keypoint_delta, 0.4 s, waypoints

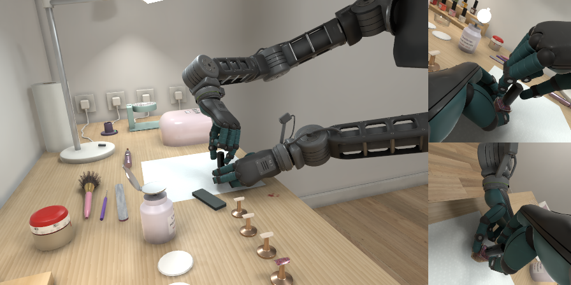R 2 262 679, -21 96 -20, 68 0 -73, 16, tips 15 25 125, 15 68 125, 6 44 74, -10 40 66. L 6 304 676, -67 45 59, 66 0 75, 21, tips 15 -29 124, 23 -66 125, 8 -66 125, -10 -43 55. Base. Camera 1067, -2 31 95, 100 5 0

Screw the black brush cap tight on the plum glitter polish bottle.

R475495474546509552554509546t500499500i500500500m500500500r500500500 L500501500491500489511500511t504467486i498519493m499515494r500500500 B500500500
